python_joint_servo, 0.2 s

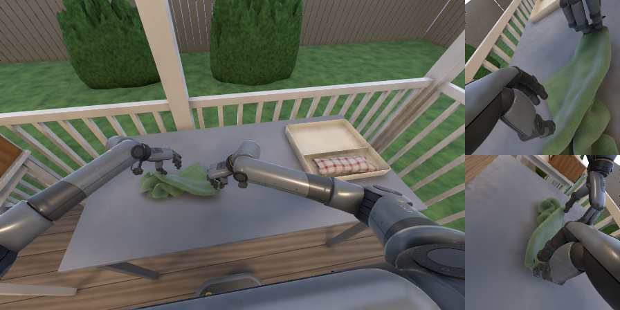R joints 32 41 -56 111 56 -54 -10, 479 -4 870, -1 1 -100, 31 95 1, 2, tips 16 36 124, 24 53 126, 6 56 125, -13 47 121. L joints 32 55 -45 96 79 -50 -28, 585 191 877, 0 -1 -100, -51 86 -1, 40, tips 16 -19 123, 26 -75 124, 6 -75 125, -15 -75 121. Torso joints 725. Base. Head -8 50. Camera 127 -11 1476, 64 -9 -77, -14 -99 0
right.servo_j([0.556, 0.724, -0.983, 1.935, 0.970, -0.940, -0.173])
right.gripper.move(0.002)
right.move_thumb(0.016, 0.036, 0.124)
right.move_index(0.024, 0.053, 0.126)
right.move_middle(0.006, 0.056, 0.125)
right.move_ring(-0.013, 0.047, 0.121)
left.servo_j([0.566, 0.957, -0.777, 1.675, 1.371, -0.878, -0.483])
left.gripper.move(0.040)
left.move_thumb(0.016, -0.019, 0.123)
left.move_index(0.026, -0.075, 0.124)
left.move_middle(0.006, -0.075, 0.125)
left.move_ring(-0.015, -0.075, 0.121)
torso.move(0.725)
base.move(0.000, 0.000, 0.000)
head.move(-0.141, 0.873)

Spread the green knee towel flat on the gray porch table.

right.servo_j([0.557, 0.724, -0.983, 1.934, 0.973, -0.939, -0.175])
right.gripper.move(0.000)
right.move_thumb(0.023, 0.078, 0.101)
right.move_index(0.022, 0.026, 0.112)
right.move_middle(0.006, 0.043, 0.119)
left.servo_j([0.578, 0.935, -0.788, 1.659, 1.357, -0.877, -0.474])
left.move_ring(-0.015, -0.074, 0.121)
